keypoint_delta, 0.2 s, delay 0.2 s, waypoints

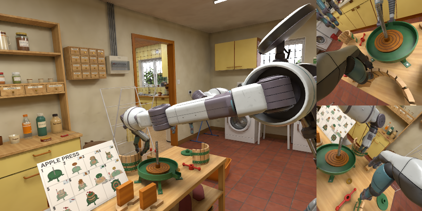R 151 361 1311, 0 100 -1, -95 0 31, 104, tips 22 -2 153, 33 120 156, 9 125 154. L -145 494 1302, -18 98 1, -98 -18 1, 4, tips 22 -44 153, 34 -68 155, 8 -69 154. Camera 628, -1 14 99, 100 5 0

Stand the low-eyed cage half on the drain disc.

R523475511452498469556502526t500517500i501487499m500482500 L500390492504501493495499498t505467486i495517493m499514493
